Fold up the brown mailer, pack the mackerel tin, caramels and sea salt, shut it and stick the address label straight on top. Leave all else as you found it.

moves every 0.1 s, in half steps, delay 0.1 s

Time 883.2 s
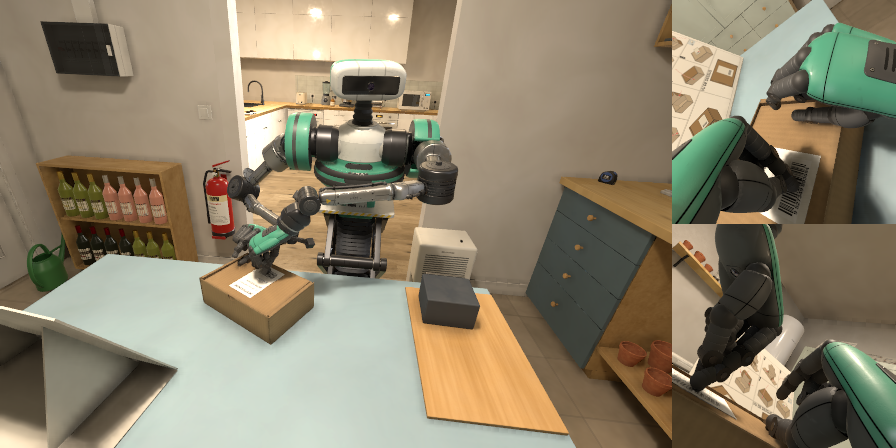C525 R441604425449541424477409466008t515530624i516563625m507543574r490540566l479539559e415596534 L460608418499600499599501514000t508448621i519458622m506454563r490457555l478458550e566553439

L505518506
hold
Rt501488501
L501518498
L495516490
Rt501488502 L488516478
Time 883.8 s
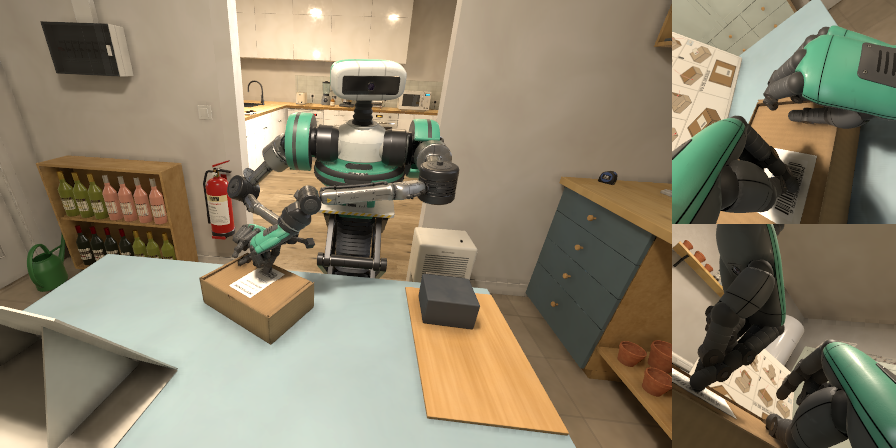C525 R441604425449541424477409466007t515531624i516563625m507543574r490540566l479539559e415596534 L460608418500600500599500514000t508448621i519459622m506454563r490457555l478458550e565553439

L482516470
L482514470
Rt501489501 L482514470
L482514468
L482514468
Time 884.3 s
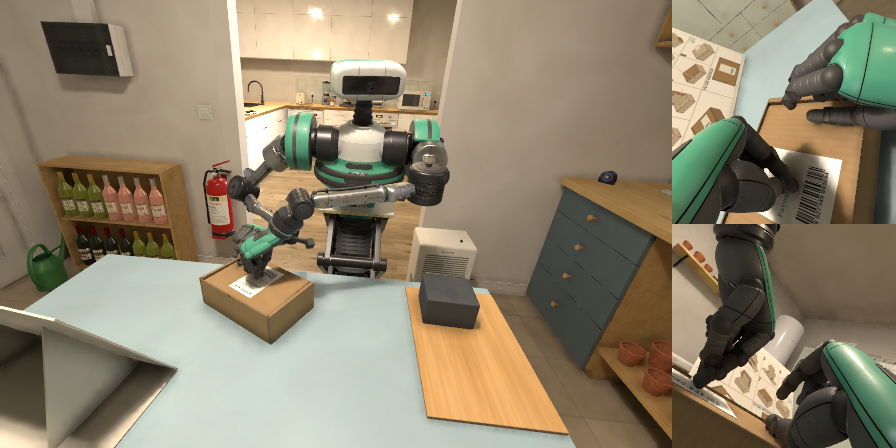C525 R441604425449541424477409467007t515531624i516563625m507543574r490540566l479539559e415596534 L455608411500600500599500513000t509448621i519459622m506454563r490457555l478458550e557555441

L482514470
L482514470
L482514470
L482514470
L485514475
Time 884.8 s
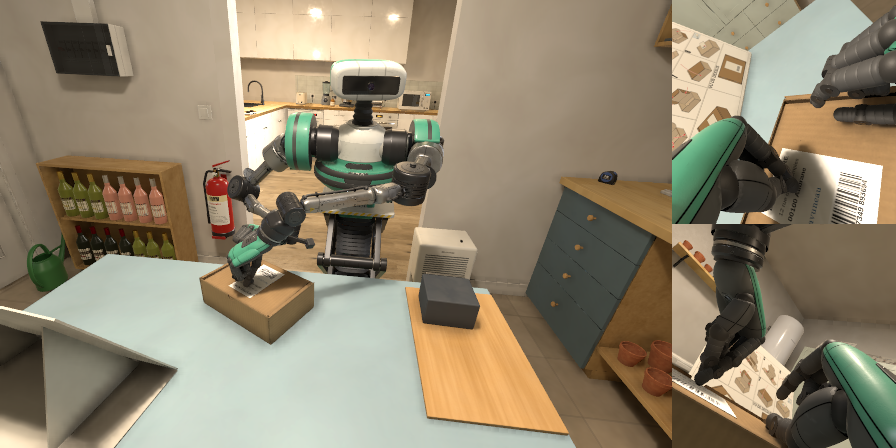C525 R441604425449541424477409467007t515531624i516563625m507543574r490540566l479539559e415596534 L450608404500600500599500513000t509448621i519459622m506454563r490457555l478458550e547556445

L491512483
hold
hold
L501512496
R497498497t500482501i499505500 L503496497t508490496i501507496m500501500r500500501l500500501
